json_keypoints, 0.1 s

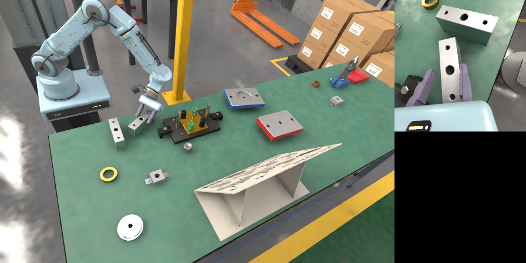R 465 277 54, 42 -68 -60, -85 -53 0, 50. Camera 1157 94 765, -54 39 -74, 46 88 13
{"arm": {"points": [414.6, 357.8, 126.0, 495.0, 295.2, 53.8, 435.9, 257.9, 54.0]}}

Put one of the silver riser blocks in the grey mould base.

{"arm": {"points": [416.3, 355.2, 122.1, 496.7, 292.5, 49.8, 437.6, 255.3, 50.0]}}
